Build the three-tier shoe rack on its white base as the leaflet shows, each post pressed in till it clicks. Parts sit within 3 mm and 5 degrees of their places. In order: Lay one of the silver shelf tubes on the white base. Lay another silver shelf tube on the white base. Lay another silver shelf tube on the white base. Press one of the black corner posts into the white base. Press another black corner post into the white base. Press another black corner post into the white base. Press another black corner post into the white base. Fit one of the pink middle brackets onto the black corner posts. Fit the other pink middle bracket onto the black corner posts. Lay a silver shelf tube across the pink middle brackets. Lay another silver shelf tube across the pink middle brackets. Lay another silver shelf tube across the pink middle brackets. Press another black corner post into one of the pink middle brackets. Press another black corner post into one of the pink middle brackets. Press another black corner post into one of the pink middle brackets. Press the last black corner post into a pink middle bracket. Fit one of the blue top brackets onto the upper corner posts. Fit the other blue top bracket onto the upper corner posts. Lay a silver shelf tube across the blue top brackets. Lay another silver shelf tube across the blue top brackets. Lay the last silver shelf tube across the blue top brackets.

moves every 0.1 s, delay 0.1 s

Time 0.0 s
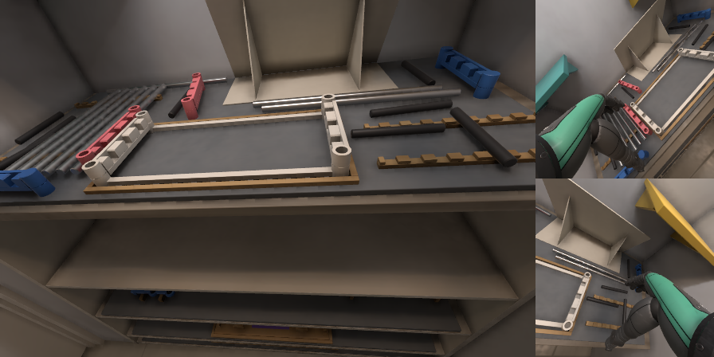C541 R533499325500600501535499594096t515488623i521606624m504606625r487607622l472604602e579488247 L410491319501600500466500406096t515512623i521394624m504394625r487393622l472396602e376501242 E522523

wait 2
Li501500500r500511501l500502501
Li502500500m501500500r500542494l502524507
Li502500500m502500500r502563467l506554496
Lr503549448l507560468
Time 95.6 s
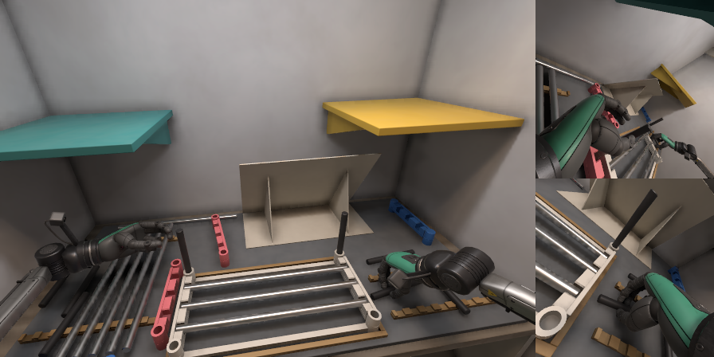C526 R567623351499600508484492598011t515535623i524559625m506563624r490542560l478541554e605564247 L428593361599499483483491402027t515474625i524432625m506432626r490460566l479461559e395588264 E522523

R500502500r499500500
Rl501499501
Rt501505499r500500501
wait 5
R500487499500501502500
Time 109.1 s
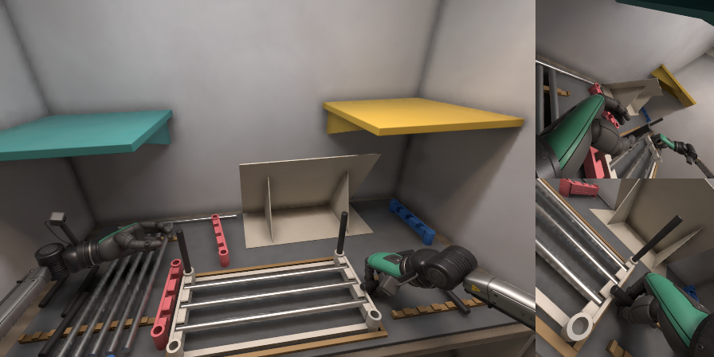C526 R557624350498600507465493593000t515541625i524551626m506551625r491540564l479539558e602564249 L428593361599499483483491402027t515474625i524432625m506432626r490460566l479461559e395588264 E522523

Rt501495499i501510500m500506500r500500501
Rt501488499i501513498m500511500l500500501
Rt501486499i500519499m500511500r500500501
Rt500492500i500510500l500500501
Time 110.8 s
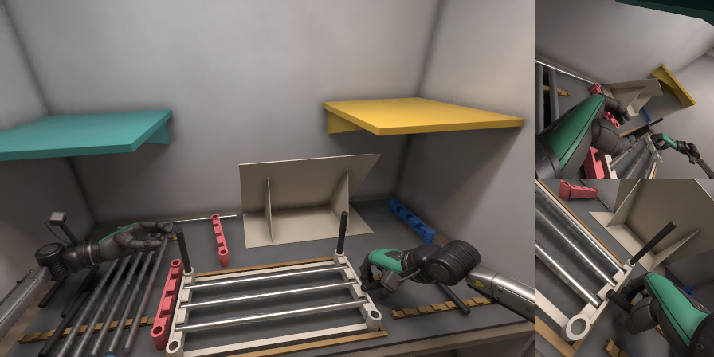C526 R557619349498600507465493593023t515528624i523565625m506566625r490540566l479539560e604562249 L428593361599499483483491402027t515474625i524432625m506432626r490460566l479461559e395588264 E522523

R526486465504507501500
R531493461505508502500
R532496459505508502500
R530494461504507502500
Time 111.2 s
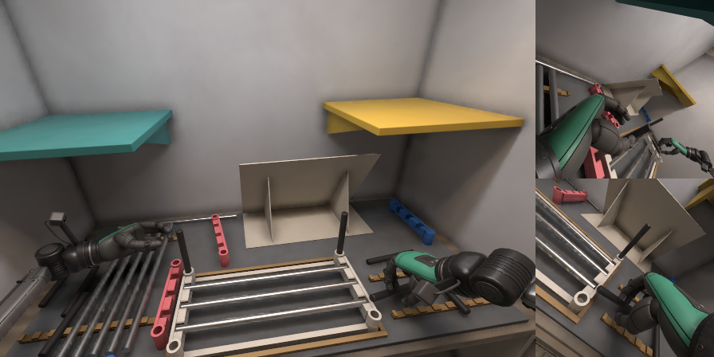C526 R567612337498599513474487596023t515528624i523566625m506566625r490540566l479539560e614559234 L428593361599499483483491402027t515474625i524432625m506432626r490460566l479461559e395588264 E522523

R525494466503506501500
R520494474503505501500
R511496485
hold
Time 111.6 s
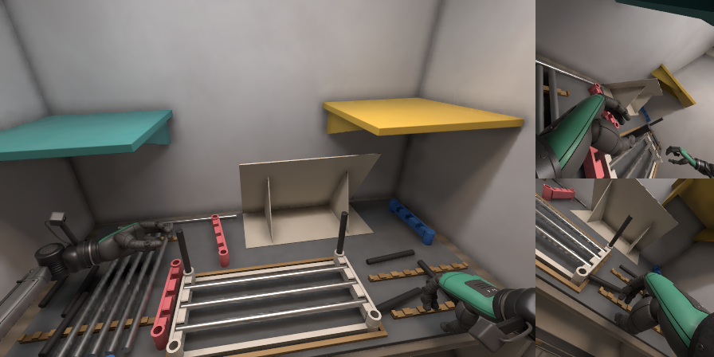C526 R577610324497598519483481597023t515528624i523565625m506566625r490540566l479539560e620556216 L428593361599499483483491402027t515474625i524432625m506432626r490460566l479461559e395588264 E522523

hold
hold
hold
B502498505
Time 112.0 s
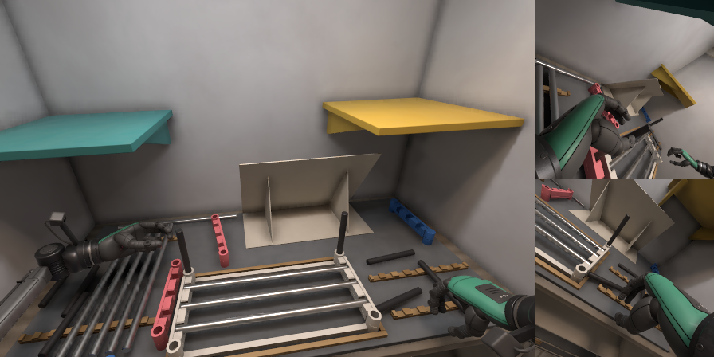C526 R578610323497598519484481597023t515528624i523565625m506566625r490540566l479539560e620556214 L428593361599499483483491402027t515474625i524432625m506432626r490460566l479461559e395588264 E522523

B507493518
B515486537
B522481553
B527478562
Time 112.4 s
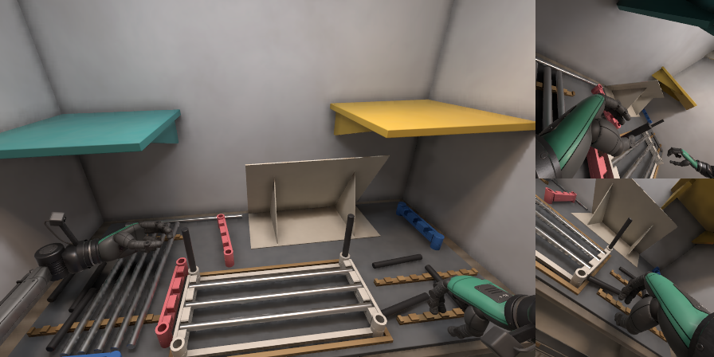C526 R579609323497598519484480597023t515528624i523565625m506566625r490540566l479539560e623556218 L428593361599499483483491402027t515474625i524432625m506432626r490460566l479461559e396588263 E522523

R503502502 B527477563
B524479557
B518484543
B510492524
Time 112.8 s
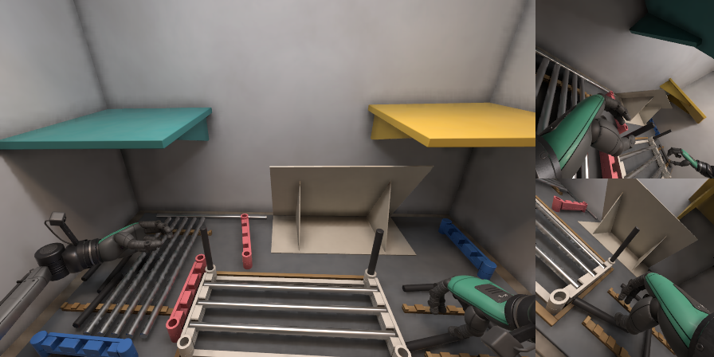C526 R578610322497598519484481597023t515528624i523565625m506566625r490540566l479539560e619555214 L428593361599500483483491402027t515474625i524432625m506432626r490460566l479461559e394588263 E522523

hold
hold
hold
hold
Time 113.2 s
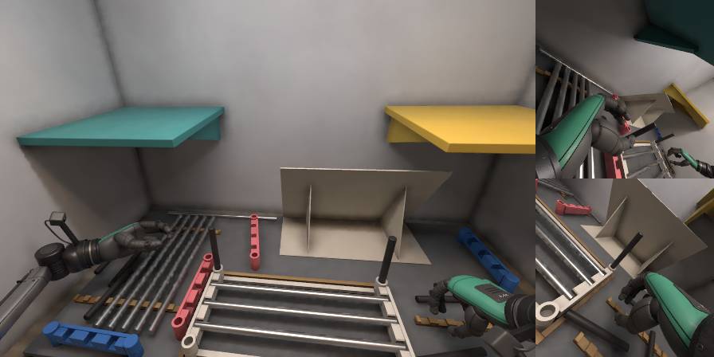C526 R578610323497598519484481597023t515528624i523565625m506566625r490540566l479539560e620556215 L428593361599499483483491402027t515474625i524432625m506432626r490460566l479461559e395588264 E522523

hold
hold
hold
hold
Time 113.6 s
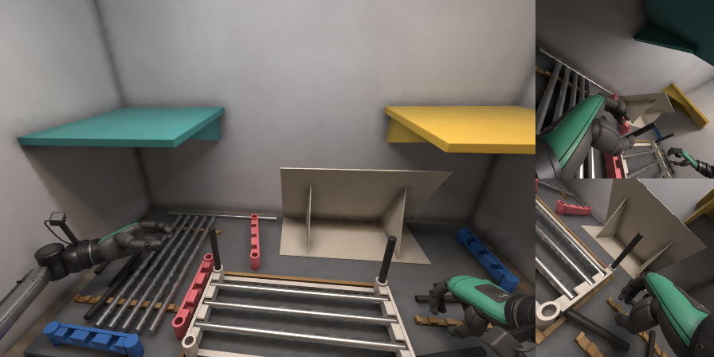C526 R578610323497598519484481597023t515528624i523565625m506566625r490540566l479539560e620556215 L428593361599499483483491402027t515474625i524432625m506432626r490460566l479461559e394588264 E522523

R497507501t500502500i500498500m500498501
R496514503t501504499m500499500r500500499
R496513503t500502500m500499500r499500500
Rt500504499i500498499m500498499
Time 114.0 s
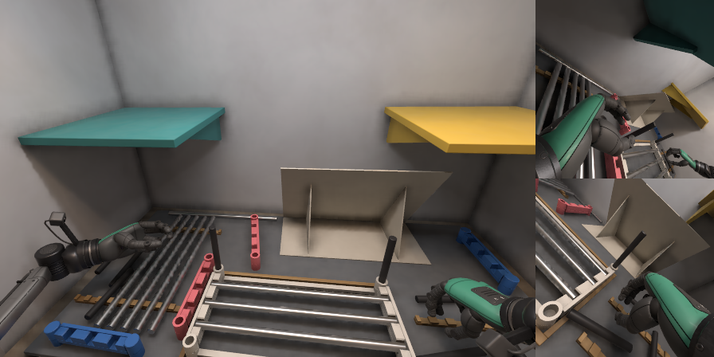C526 R578612323497598519484481597020t515530624i523564625m506565625r490540566l479539560e620557216 L428593361599499483483491402027t515474625i524432625m506432626r490460566l479461559e395588264 E522523

Rt501509497i500495498m500495498r500500497l500501498
Rt500501500i500499500m500499500r501500500l501500500
Rt500504499i500498500m500498500r500500499l501500499
Rt501509498i499495499m500496499r500500497l500500498 E497508
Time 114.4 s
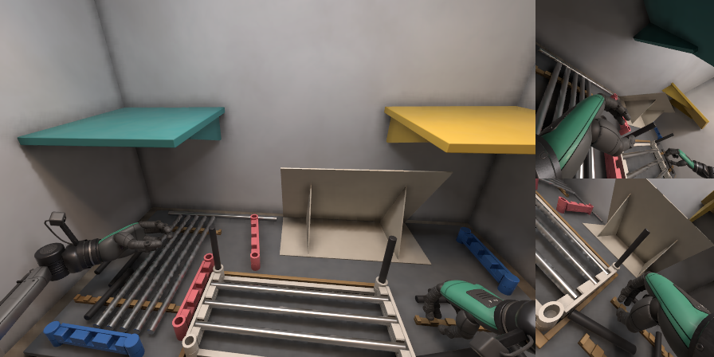C526 R577614324497598519484481597010t516536622i523561624m506561624r490540564l479539558e620558216 L428593361599499483483491402027t515474625i524432625m506432626r490460566l479461559e395588264 E522523

Rt501512496i499494498m500494498r500500497l500500497 E488531
Rt501509497m500495498r500500497 E477558
Rr500500497l501501498 E469577
Rl501501498 E471574
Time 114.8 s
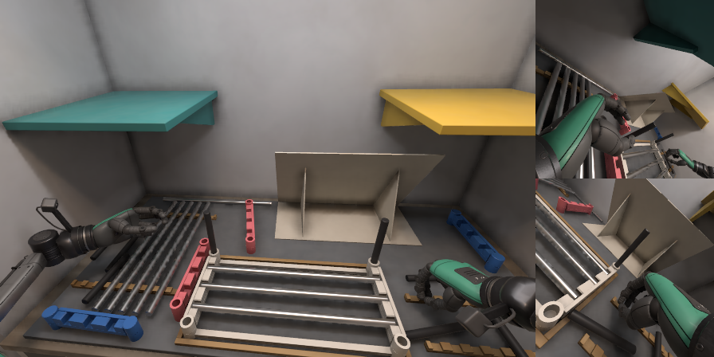C531 R574611327496598519480481596000t516545620i523556623m506556623r490540562l479539556e620555221 L423591359599499486486491401027t515474625i524432625m506432626r490460566l479461559e393586261 E520528

Rr500500497l501501498 E480551
Rr500501497l500500498
Rl500500498
Rl500501498
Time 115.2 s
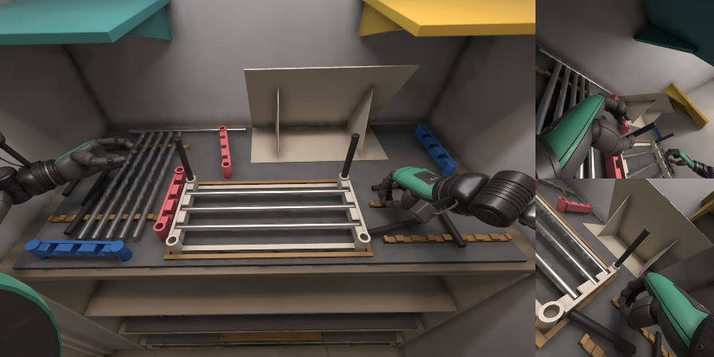C545 R564606337494598519471481594000t516546620i523556623m506556622r490540559l479540554e620550236 L411585354600499496496491400027t515474625i524432625m506432626r490460566l479461559e390580253 E515542

Rr499501499
Rl500501499
Rr500501499
R499499498t500501500i500499500
R495494490499500500500t500496501i500502500m500503501r500500502l500499501
R489489481497500501500t499488503i501506501m500507502r500499507l500499503
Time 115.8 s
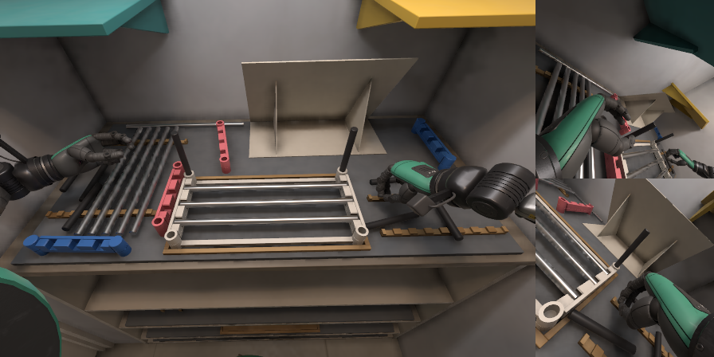C547 R563605337494598518471481594000t516546620i523556623m506556622r490542556l478542551e620549237 L410585354600499497497491400027t515474625i524432625m506432626r490460566l479461559e390580253 E514543

R483486473496499502500t499483504i501509502m500510503r500499505l500499505
R482490470495499503500l500499504
R486502477496500503500r500500502
R491512487497500502500l500500502
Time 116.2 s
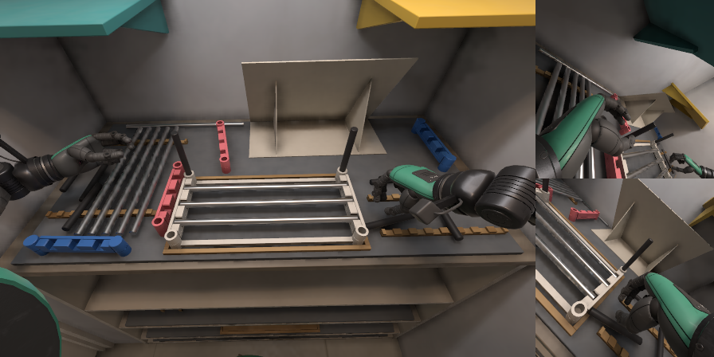C547 R557601327492599514470484594020t515530624i524565625m506565625r490541562l478540556e621547233 L410585354600499497497491400027t515474625i524432625m506432626r490460566l479461559e390580253 E514543

R496511496r500500502
R499505499499500500500r500500502l501500502
R500500500r500500502
hold
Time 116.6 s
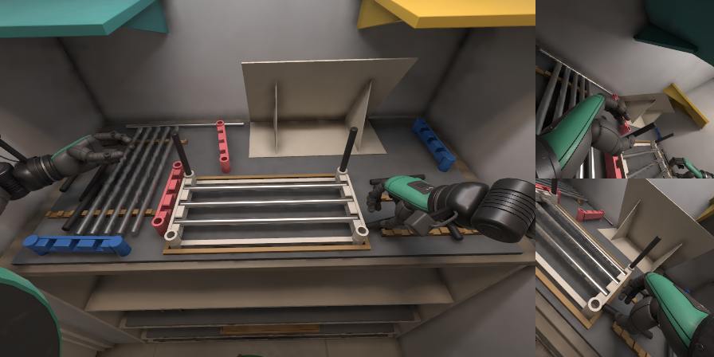C547 R555604324490599511471486595023t515528624i524566625m506566625r490541564l478540558e621548232 L410585354600499497497491400027t515474625i524432625m506432626r490460566l479461559e390580253 E514543

Rr500499501l500499501
R500504501
R499510501
R498516501
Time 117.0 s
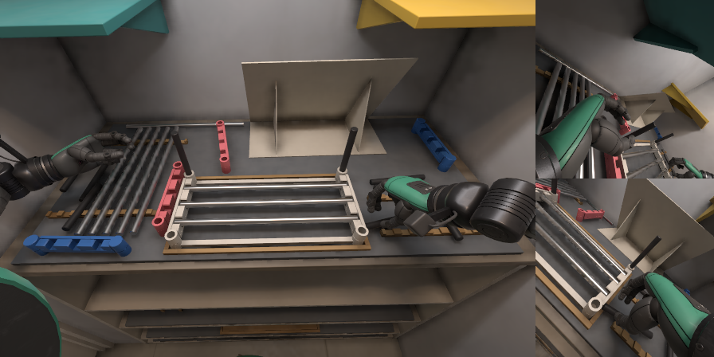C547 R555605324491599511471487595023t515528624i524566625m506566625r490540566l478539559e621548232 L410585354600499497497491400027t515474625i524432625m506432626r490460566l479461559e390580253 E514543

R498517501
R499517500
R499515500
R499510500
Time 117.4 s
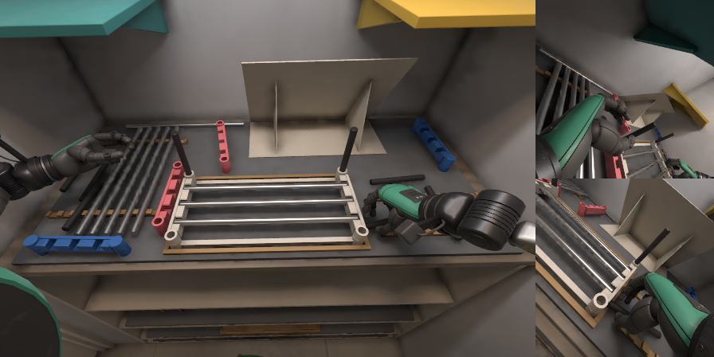C547 R554611324491599511471487595023t515528624i524566625m506566625r490540566l478539560e620551233 L410585354600499497497491400027t515474625i524432625m506432626r490460566l479461559e390580253 E514543

R499504500
hold
hold
Rm500499500
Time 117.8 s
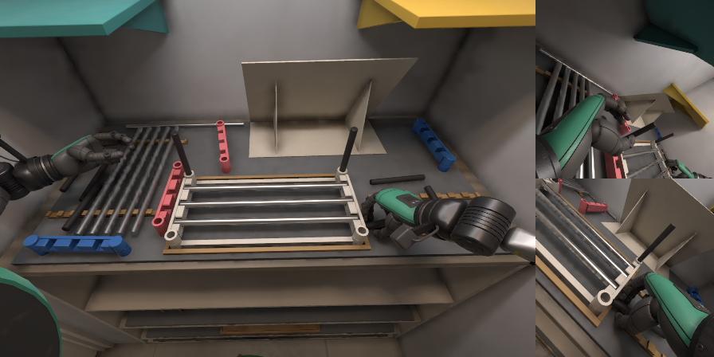C547 R554614324491599511471487595023t515528624i524566625m506566625r490540566l478539560e620552233 L410585354600499497497491400027t515474625i524432625m506432626r490460566l479461559e390580253 E514543

Rt500505500i500495500m500495500
hold
Ri500495500m500495500
Rt500504500i500495500m500495500
Rt500499500i500495500m500495500
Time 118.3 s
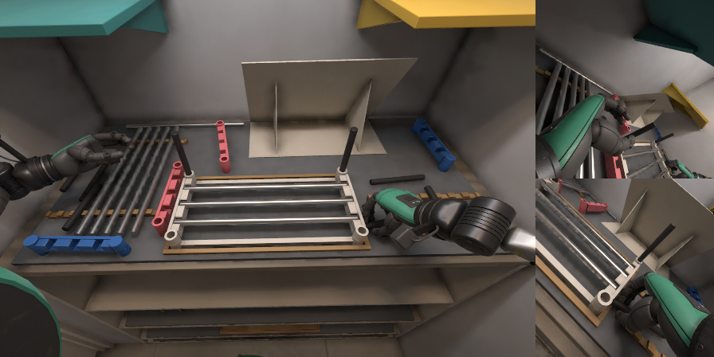C547 R554614324491599511471487595015t515532624i524561625m506561625r490540566l478539560e620552233 L410585354600499497497491400027t515474625i524432625m506432626r490460566l479461559e390580253 E514543

Rt500503499i499498499m500498499
Rt501511496i499497498m500497497r500501498l501501498
Rt502518494i499495497m500495496r500500497
Rt502518495i499493498m499493497r500500497l501500497
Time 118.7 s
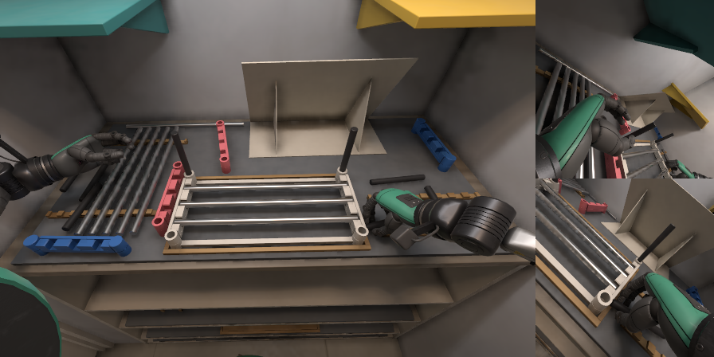C547 R554614324491599511471487595012t515532624i524559625m506559625r490540566l479539559e620552233 L410585354600499497497491400027t515474625i524432625m506432626r490460566l479461559e390580253 E514543

Rt501516495r500500497l500500498
Rt501515495i498492497r500500497l500500498
Rr500500497l500500498
Rr500500497l501501498
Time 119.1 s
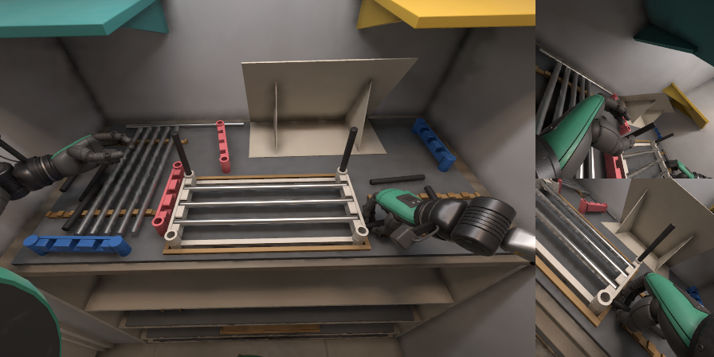C547 R554614324491599511471487595011t515534624i524560626m506560625r490540562l479540556e620552233 L410585354600499497497491400027t515474625i524432625m506432626r490460566l479461559e390580253 E514543

R500496500
R501482500500500502500r500501497l500501498
R497468500499500505500
R483461497498500511500
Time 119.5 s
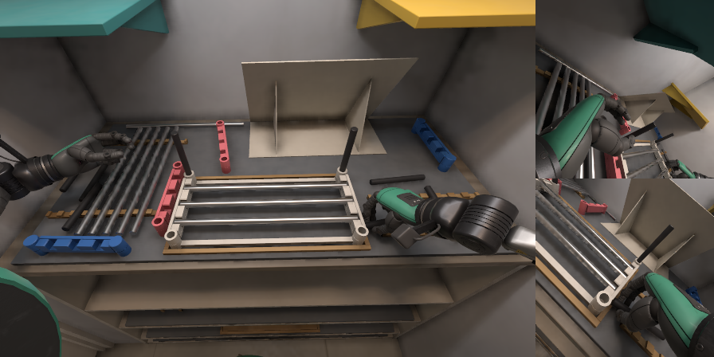C547 R554612324490599511471487595011t515534624i523559625m506559625r490540559l479541553e620551233 L410585354600499497497491400027t515474625i524432625m506432626r490460566l479461559e390580253 E514543

R467463494497499516500r499501499l500501498
R457467492497499519500
R453471492497499519500
R451474492497498519500t501515495r500502499e496504513
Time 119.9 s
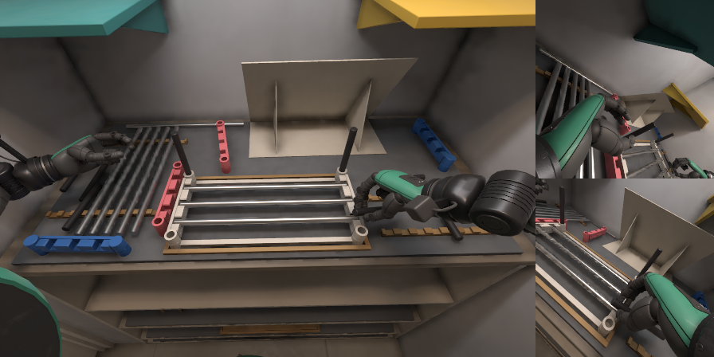C547 R542597322471595507473485595011t515534624i523559625m506559625r490542557l478542551e621549234 L410585354600499497497491400027t515474625i524432625m506432626r490460566l479461559e390580253 E514543

R450475492497498520500
R450476492497498520500
R449478492496498520500
R449480493496498520500
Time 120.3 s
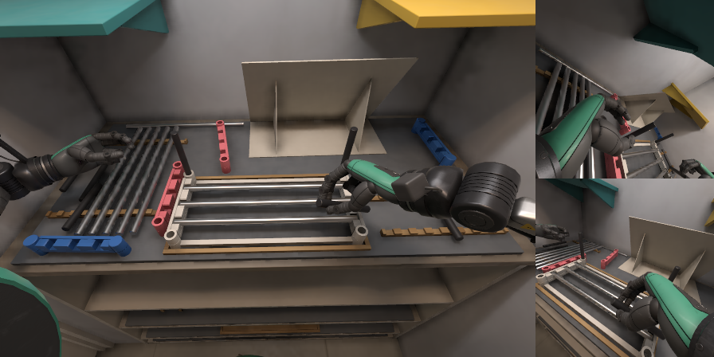C547 R521586318446584502475482595011t515534624i523559625m506559625r490543556l478542551e618552239 L410585354600499497497491400027t515474625i524432625m506432626r490460566l479461559e390580253 E514543

R449482494496499520500
R449484495497499521500
R449485495496499521500
R449488496495499520500
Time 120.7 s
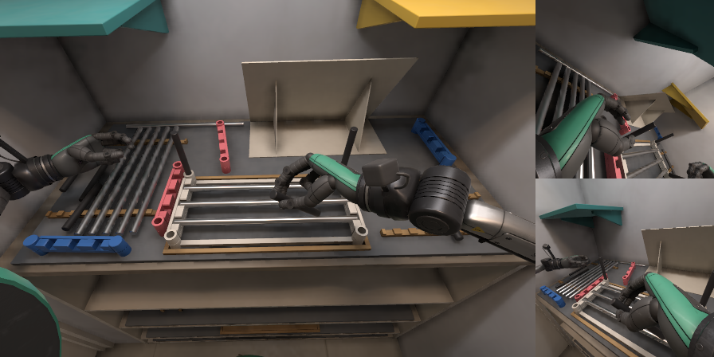C547 R499578315425566496478481596011t515534624i523559625m506559625r490543556l478542551e611561247 L410585354600499497497491400027t515474625i524432625m506432626r490460566l479461559e390580253 E514543

R448489497495500520500
R446491498494501520500
R446492498493503519500
R445494499492504518500
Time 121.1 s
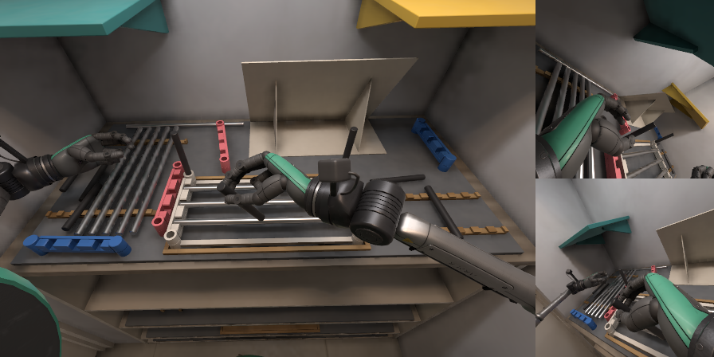C547 R480573313411545491482483597011t515534624i523559625m506559625r490543556l478542551e597576253 L410585354600499497497491400027t515474625i524432625m506432626r490460566l479461559e390580253 E514543

R446496500492505518500
R447498501491506518500
R453502501491506517500
R467510500493505514500
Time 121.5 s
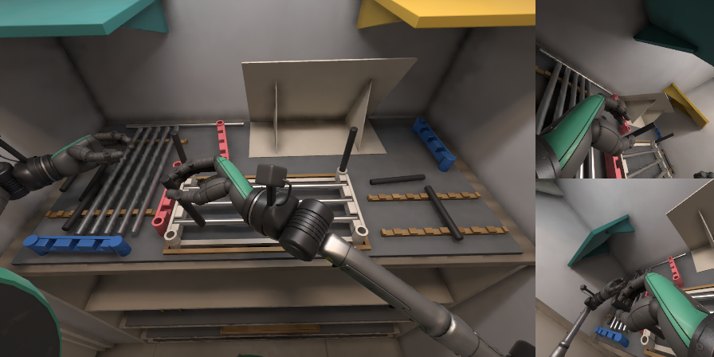C547 R455570313402517493491492599011t515534624i523559625m506559625r490543556l478542551e572593250 L410585354600499497497491400027t515474625i524432625m506432626r490460566l479461559e390580253 E514543

R482516500495503510500
R494513500498502506500
hold
hold
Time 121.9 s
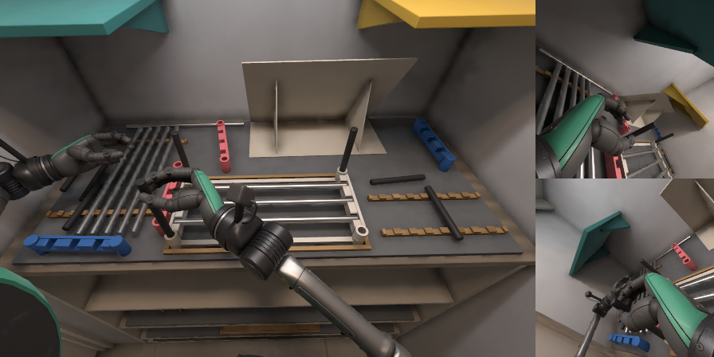C547 R446574313400501496496499600011t515534624i523559625m506559625r490543556l478542551e559599242 L410585354600499497497491400027t515474625i524432625m506432626r490460566l479461559e390580253 E514543

hold
hold
hold
R500501501e497501498
R500503503t500515495i499493498e496501497
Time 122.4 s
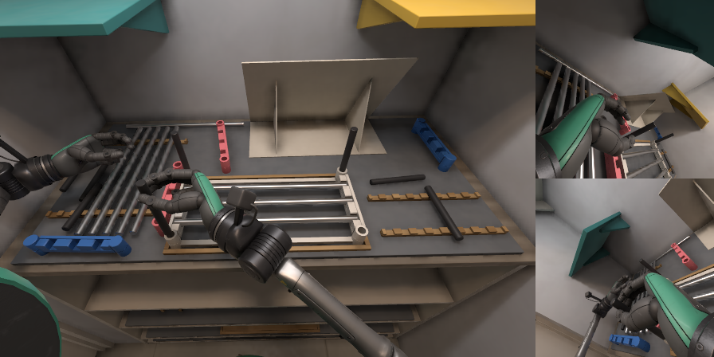C547 R446574313400501497497499600011t515534624i523559625m506559625r490543556l478542551e558600241 L410585354600499497497491400027t515474625i524432625m506432626r490460566l479461559e390580253 E514543

R500505502e497501496
R500505501e498501496
R500505500e498502496
R500503500e497502496
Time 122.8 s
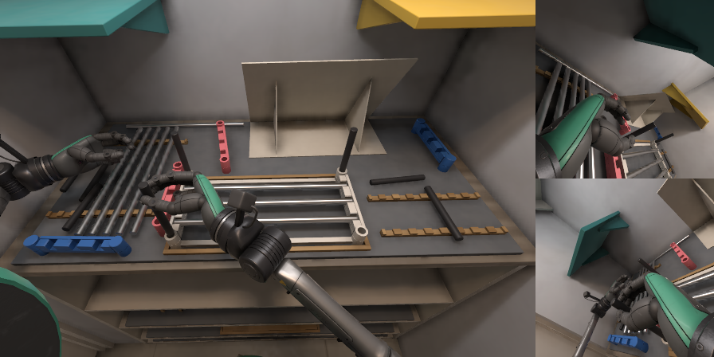C547 R446576314400501497497499600011t515534624i523560625m506559625r490543556l478542551e557600240 L410585354600499497497491400027t515474625i524432625m506432626r490460566l479461559e390580253 E514543

R501503500e497502496
R501503500e498501496
R500504500
R500503500
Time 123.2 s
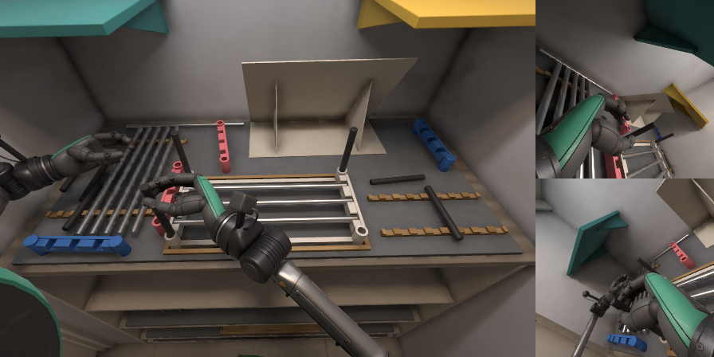C547 R446577314400501497497499600011t515534624i523560625m506559625r490543556l478542551e556601238 L410585354600499497497491400027t515474625i524432625m506432626r490460566l479461559e390580253 E514543

R500503500
hold
R500503500
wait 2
R500500500
R500496500
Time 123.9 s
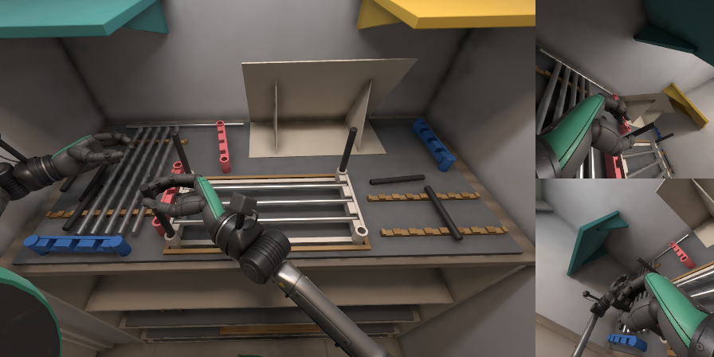C547 R446577314400500497497499600011t515534624i523560625m506559625r490543556l478542551e556601238 L410585354600499497497491400027t515474625i524432625m506432626r490460566l479461559e390580253 E514543

R500494500500500500500
R500492500
R499493499
R499493498
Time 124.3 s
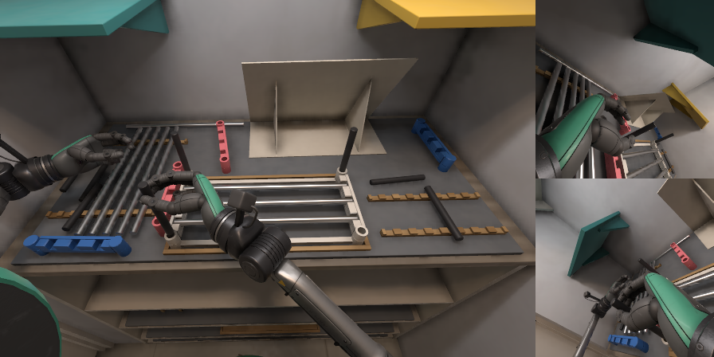C547 R446575314400500497497499600011t515534624i523560625m506559625r490543556l478542551e555601238 L410585354600499497497491400027t515474625i524432625m506432626r490460566l479461559e390580253 E514543

R499496498
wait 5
R500500499
hold
hold
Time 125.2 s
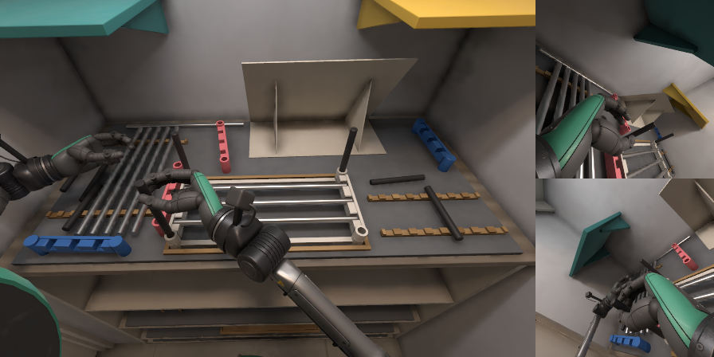C547 R445574313400500497497499600011t515534624i523560625m506559625r490543556l478542551e555601238 L410585354600499497497491400027t515474625i524432625m506432626r490460566l479461559e390580253 E514543

hold
R500503500
R500507501
R501507501
R501504500
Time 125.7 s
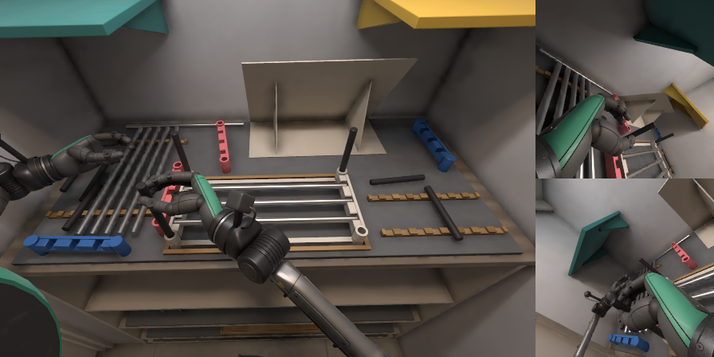C547 R445576313400500497497499600011t515534624i523560625m506559625r490543556l478542551e555601238 L410585354600499497497491400027t515474625i524432625m506432626r490460566l479461559e390580253 E514543

R500503500
R500504500
R500504500
R500503500
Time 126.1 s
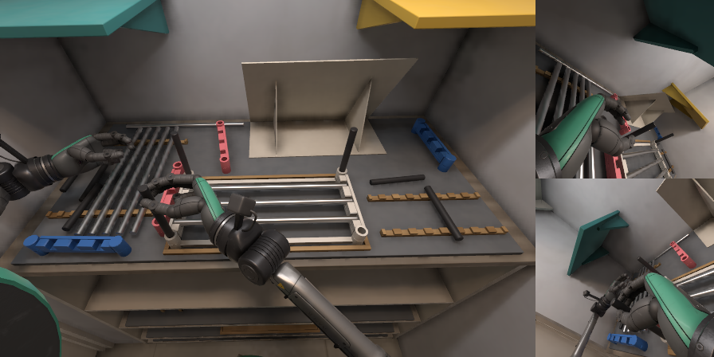C547 R445577313400500497497499600011t515534624i523560625m506559625r490543556l478542551e556601238 L410585354600499497497491400027t515474625i524432625m506432626r490460566l479461559e390580253 E514543

hold
hold
hold
R501503500t503528487i498485494m500485492r500499501l500500501
R501506500t506544473i496476489m499477486
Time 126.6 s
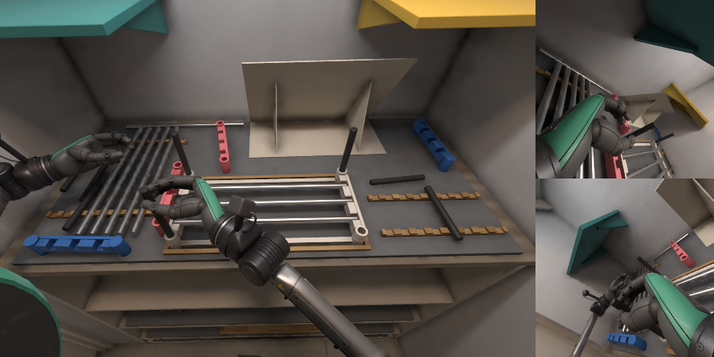C547 R445578313400500497497499600011t515534624i523559625m506559625r490543556l478542551e556601238 L410585354600499497497491400027t515474625i524432625m506432626r490460566l479461559e390580253 E514543

R500510500t508550465i495472486m498473483
R500510500t508550464i494472485m497472482r500501500
R500510500r500501499e499501497
R500509500i494471485l500500499e498502496
